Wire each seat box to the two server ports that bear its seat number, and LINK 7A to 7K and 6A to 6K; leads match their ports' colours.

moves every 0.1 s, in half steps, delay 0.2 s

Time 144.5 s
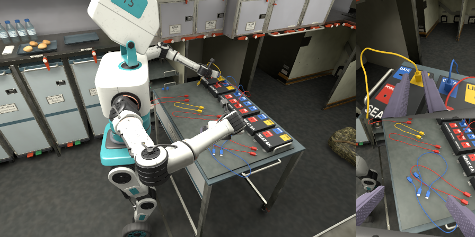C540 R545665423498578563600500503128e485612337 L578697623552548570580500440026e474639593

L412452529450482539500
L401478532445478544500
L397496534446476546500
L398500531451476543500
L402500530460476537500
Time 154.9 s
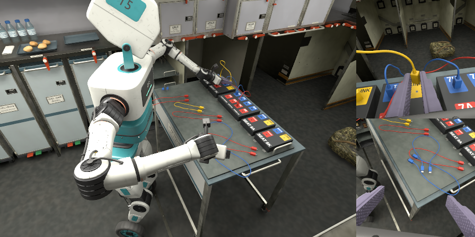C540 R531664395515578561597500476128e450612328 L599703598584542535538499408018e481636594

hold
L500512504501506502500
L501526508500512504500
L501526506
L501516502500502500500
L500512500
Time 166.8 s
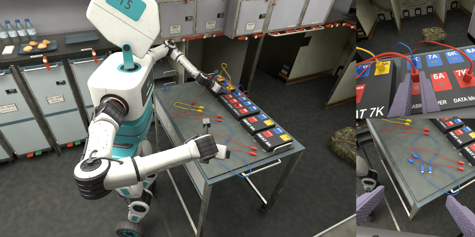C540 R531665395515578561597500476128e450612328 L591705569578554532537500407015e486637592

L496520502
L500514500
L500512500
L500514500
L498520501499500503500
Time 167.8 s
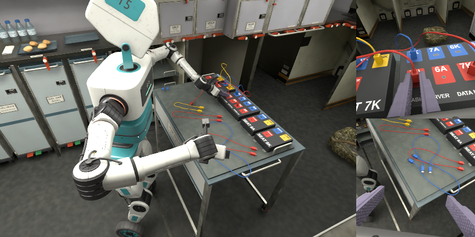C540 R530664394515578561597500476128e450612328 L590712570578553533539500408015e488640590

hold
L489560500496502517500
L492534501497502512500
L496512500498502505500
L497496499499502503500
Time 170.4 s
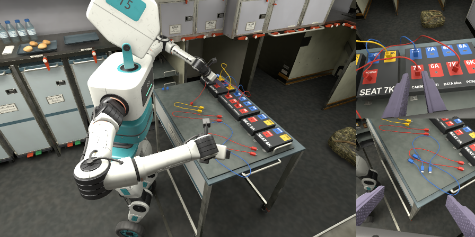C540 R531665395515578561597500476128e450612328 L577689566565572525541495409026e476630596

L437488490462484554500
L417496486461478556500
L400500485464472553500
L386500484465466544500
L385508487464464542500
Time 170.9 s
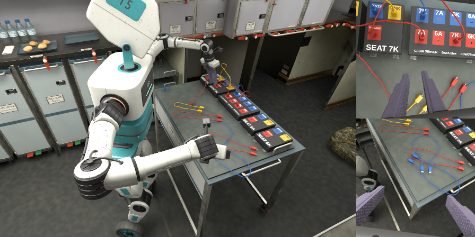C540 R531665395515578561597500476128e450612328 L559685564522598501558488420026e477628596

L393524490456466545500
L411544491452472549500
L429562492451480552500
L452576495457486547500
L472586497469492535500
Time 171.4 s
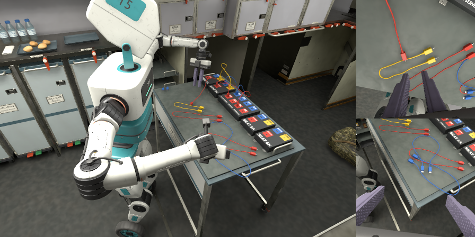C540 R531664395515578561597500476128e450612328 L531691560485592463583492445026e468627598

L487582499483496521500
L496564500e529514492
L500540500501500502500e515502495
L500516500
L501504502
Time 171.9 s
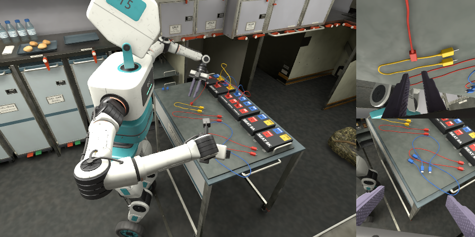C540 R531664395515578561597500476128e450612328 L526711559468576444587500451026e477633595

hold
hold
L500518500499500498495
L501536502
L501542502
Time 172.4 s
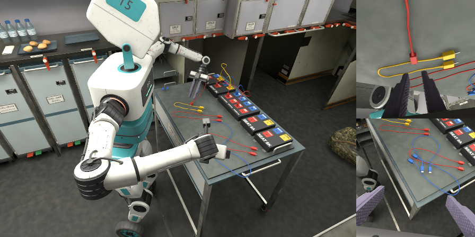C540 R531664395515578561597500476128e450612328 L526712559468577444587500451026e478633595

L501538502
L500532500
L500522500
L500512500
hold
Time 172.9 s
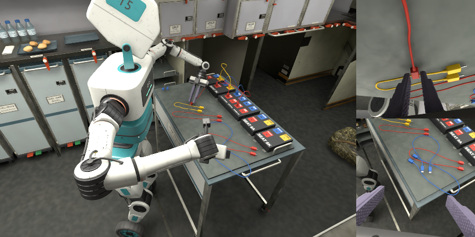C540 R531664395515578561597500476128e450612328 L526722560468576444587500450021e481636594

L500500500
hold
L500500500500500500479
hold
hold
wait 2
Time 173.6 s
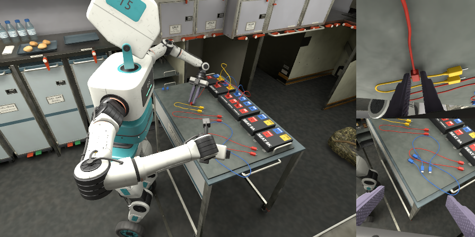C540 R531665395515578561597500476128e450612328 L526723560468577444587500450019e482636593

hold
L500494500
L500470500
L501440502
L500412500
L500394500
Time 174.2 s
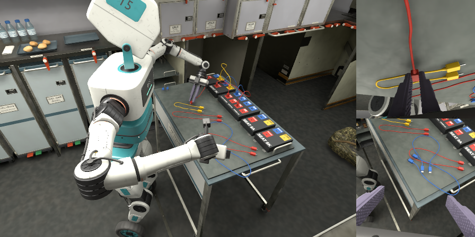C540 R531665395515578561597500476128e450612328 L526719560468577444587500451015e480635594

L504386509503500497500
L510388524507502491500
L526412554517504479500
L540444583529506466500
L549474603538510457500
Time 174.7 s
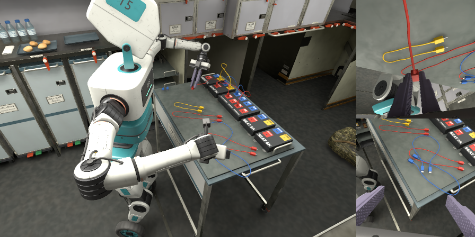C540 R531665395515578561597500476128e450612328 L528690564473581448586497450015e472629597

L552492610544510455500
L555500611545510454500
L556502613546512456500
L556502613549512457500e455500507
L556502613551510456500e450502506
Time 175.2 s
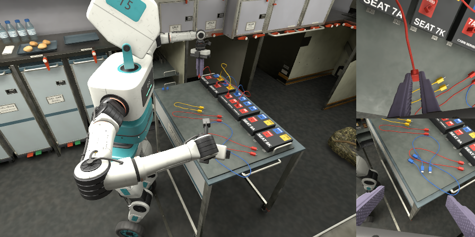C540 R531665395515578561597500476128e450612328 L542685593507599485577485439015e463626599

L556506613553510455500e451500504
L555514611553510457500e455498502
L551530607552510460500e468498501
L546544596551508462500e483498501
L533558566540506472500e501500502
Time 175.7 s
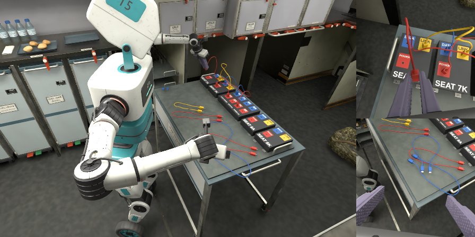C540 R531664395515578561597500476128e450612328 L557687624545585529565490425015e452626600

L520566535527506482500e516504502
L507564512513504490500e520506502
L500554500e518506501
L499530498e512502502
Le505500502
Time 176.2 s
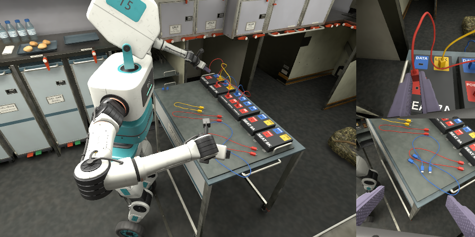C540 R531665395515578561597500476128e450612328 L563702637561564546561500420015e453627600

hold
hold
L497514503
L495526504503500501500
L497526503
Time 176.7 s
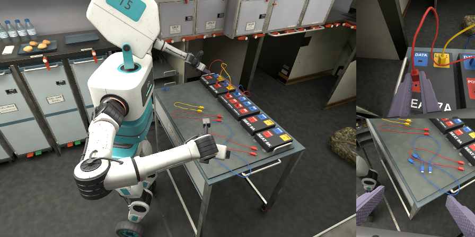C540 R531665395515578561597500476128e450612328 L563704637561564546561499420015e454627600

L500518500
L498512501
L498510501
L500514500498500501500
L498520501499498503500
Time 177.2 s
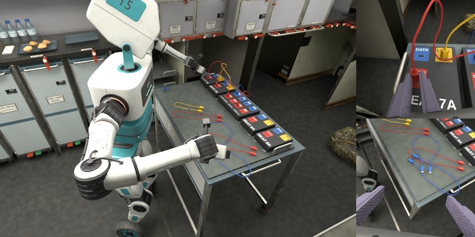C540 R531665395515578561597500476128e450612328 L562710638561564547561500420015e457628600

L497518499
hold
hold
hold
L496530500496500506500
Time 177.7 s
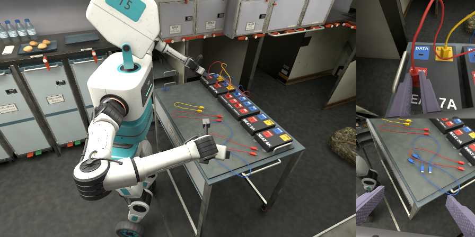C540 R531665394515578561597500476128e450612328 L562711638561563548561501421015e458628599

L495546498495500509500
L493552499493500509500
L490560498492500512500
L490562498
L490560498
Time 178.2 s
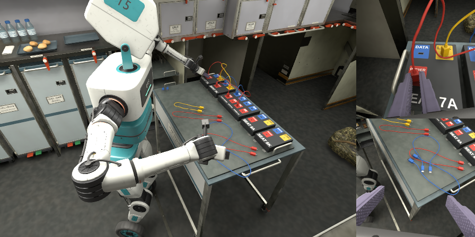C540 R530665394515577561597500476128e450612328 L562712638561563547561500421015e460628599

L493542499493500509500
L496524500496502506500
L497508499498502505500
L500498500499500503500
hold
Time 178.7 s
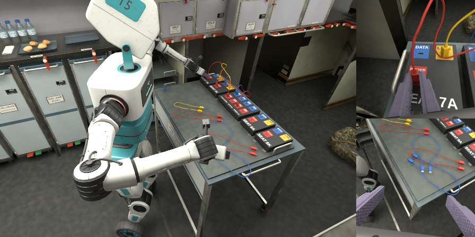C540 R531665394515578561597500476128e450612328 L562712638562563547561500421015e459628599

L500502500
L498504501
L498504501499500503500
hold
hold
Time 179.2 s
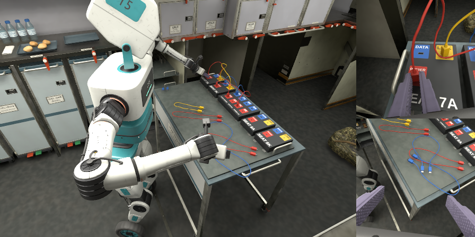C540 R531664395515578561597500476128e450612328 L562712638561564547561500421015e459628599

L498504501500500500511
hold
hold
hold
hold
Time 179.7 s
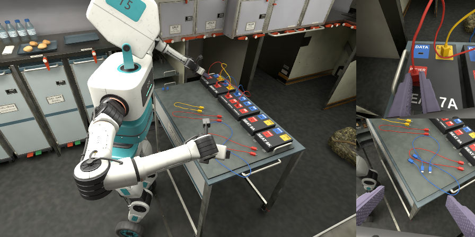C540 R531664395515578561597500476128e450612328 L562712638561564547561500421016e459628599

hold
L498496496
L485480487
L470458476e445492504
L463430475498500501500e428488499
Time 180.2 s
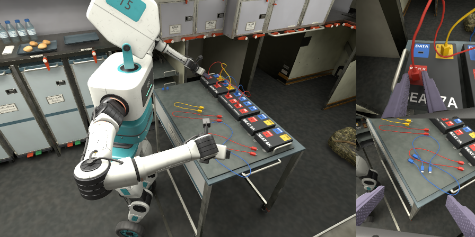C540 R531664395515578561597500476128e450612328 L561712637561564547561500421026e458628599

L462412477494500502500e426484495
L459414481485496505500e433478492
L453428483475494507500e441480491
L444444481465492509500e450482489
L431460478457490512500e456484489
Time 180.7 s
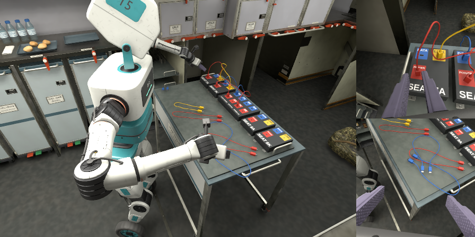C540 R531665395515578561597500476128e450612328 L550692631558569543563495422026e441624599

L414482474447486519500e460490489
L401496469440482522500e465496489
L394500463437478525500e474498491
L390500463435476531500e485502496
L390500463436476534500e500496500
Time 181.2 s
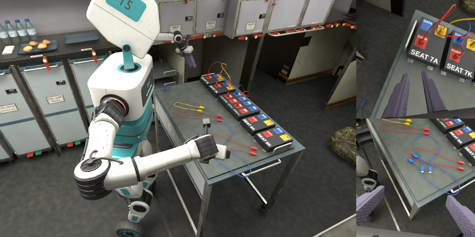C540 R531665395515578561597500476128e450612328 L528685623542590512575473440026e428621595

L391504465438476538500e507492501
L393514464440476543500
L395526465443476544500
L401550469447478545500
L414570474454482544500
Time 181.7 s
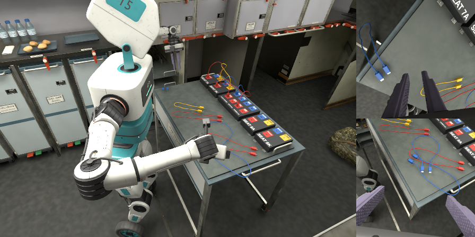C540 R531664395515578561597500476128e450612328 L498687613514592463594476476026e427620595

L444584483467488534500
L473588492483494521500
L490574498493498509500
L496552502
L499528503
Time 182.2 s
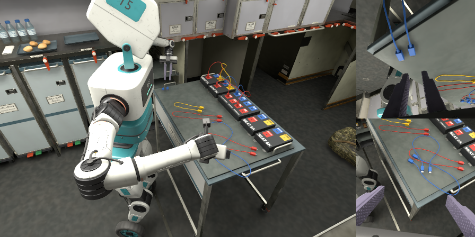C540 R531664395515578561597500476128e450612328 L482707607495576435600500492026e440624598

hold
hold
hold
L500518500500496500500
L501534502500494500500
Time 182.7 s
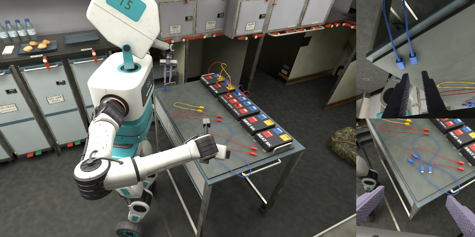C540 R531665395515578561597500476128e450612328 L482712608495576436600500492026e444626599

L501540502
L500538500500498500500
L500532500
L501522502
L500512500
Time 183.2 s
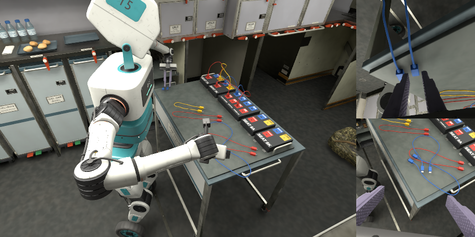C540 R531665395515578561597500476128e450612328 L482721608497576435600500495026e448629599

L500504500
hold
hold
L500500500500500500474
hold
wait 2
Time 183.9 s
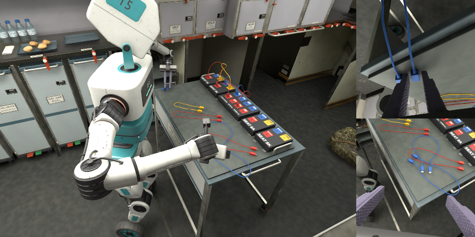C540 R531665395515578561597500476128e450612328 L482723608497576435600500495026e450629600

hold
hold
L501498497
L508488483
L517476464
L532480438
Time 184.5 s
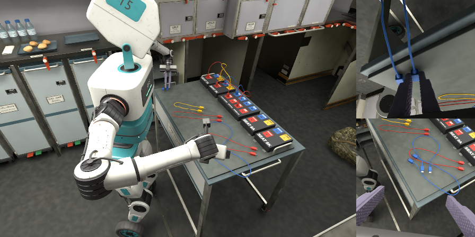C540 R531665395515578561597500476128e450612328 L482723608497576435600500495015e450629600

L544488415
L545472413
L539444424
L529414442
L522394455
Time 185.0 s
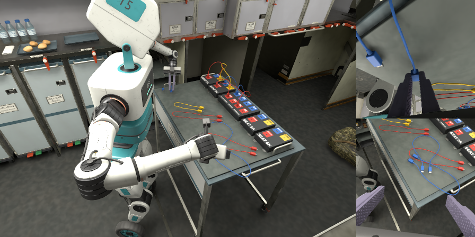C540 R531665395515578561597500476128e450612328 L492717590497577436600500495015e441625599

L525390457498502496500
L534398448497508493500
L551426432495516489500
L569456418495520485500
L582480414498522479500
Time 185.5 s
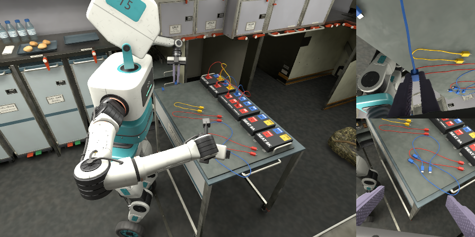C540 R531664395515578561597500476128e450612328 L500691576498577437600497493015e432621597

L588494416499524477500
L595500424506524473500
L603502436514522468500
L609500450521520463500
L616500465528520459500
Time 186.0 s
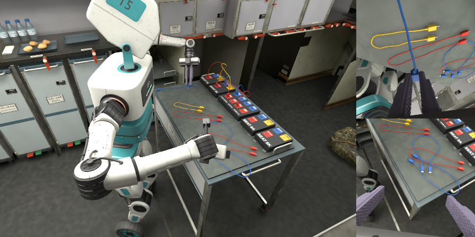C540 R531665395515578561597500476128e450612328 L522685554498578438593479471015e449625600

L620500480534518457500
L624500494538518457500
L624500509541516458500
L624500518543514459500e567502479
L621504528546514460500e564500476
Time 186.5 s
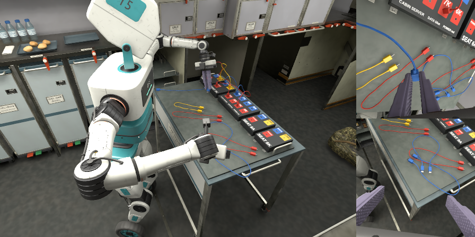C540 R531665395515578561597500476128e450612328 L554685545519590460573460445015e471628597

L619508533549514461500e561502475
L619514538549512463500e556504473
L617518543552510464500e553508471
L614528546555510465500
L607540545555508467500
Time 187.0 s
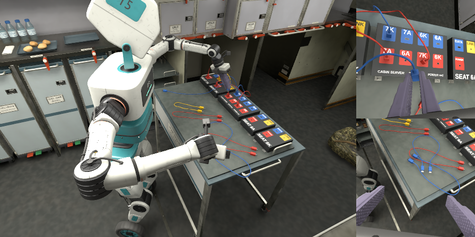C540 R531665395515578561597500476128e450612328 L587687552547588494550468420015e489629591

L584552538550506469500
L558560527542504475500
L530560518524502485500
L508552509
L499530507
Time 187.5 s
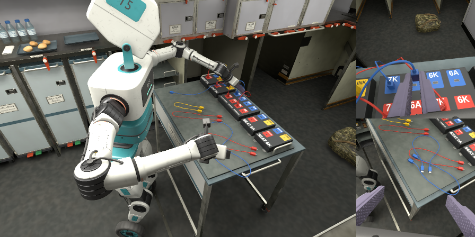C540 R531665395515578561597500476128e450612328 L613698561570567527539496408015e503636581

L497510503503500501500
L497502503
hold
hold
hold
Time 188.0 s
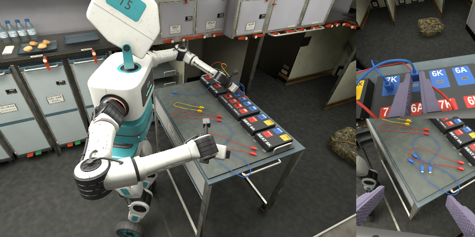C540 R531665395515578561597500476128e450612328 L614705562571564529538500408015e504639579

hold
L499500503
hold
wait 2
L499512503
L498524505501500497500
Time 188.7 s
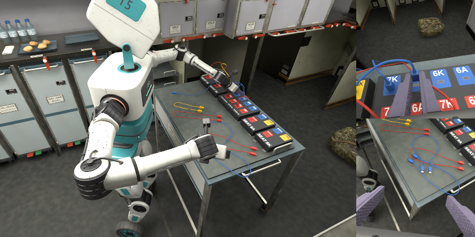C540 R531665395515578561597500476128e450612328 L614705563571564529538500408015e504639579

L497524503
L498518501
L500512500
L500510500
L500516500501500502500
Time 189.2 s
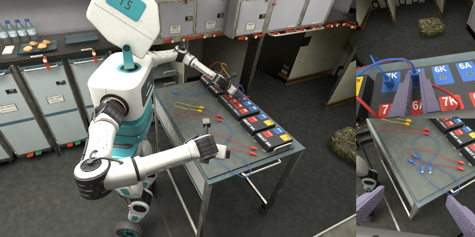C540 R531664395515578561597500476128e450612328 L613710563572563529538500408015e504641579

L498524501500498504500
L496538502499498507500
L494552502498500510500
L492560501498500512500
L492568501497500514500
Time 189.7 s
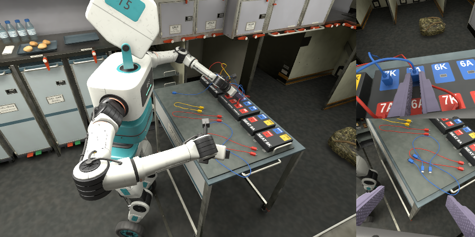C540 R530664394515578561597500476128e450612328 L613712563571563530539500408015e504642578

L490570502
L492568501
L494548502497502512500
L496528502497502508500
L498510501500502504500
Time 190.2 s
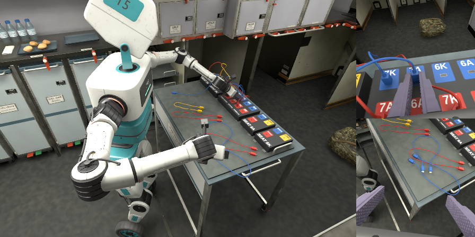C540 R530664394515578561597500476128e450612328 L613712563572562531539500408015e505643577

L501498502499500503500
hold
L500504500
hold
hold
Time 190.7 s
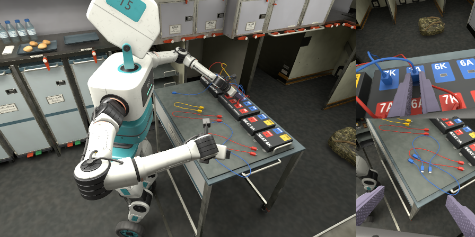C540 R531664395515578561597500476128e450612328 L613712563572563530539500408015e504643578

hold
L500506500501500502511
hold
hold
hold
hold
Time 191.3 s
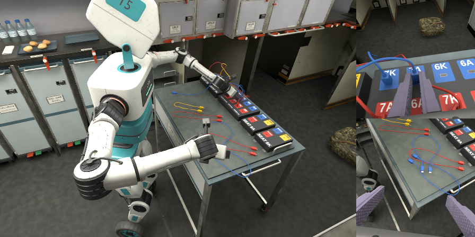C540 R531664395515578561597500476128e450612328 L613713563572563530539500408024e504643578

hold
L489492496
L470472487
L463440486499502498500
L467410488498506494500
L498404479492516486500e464464533
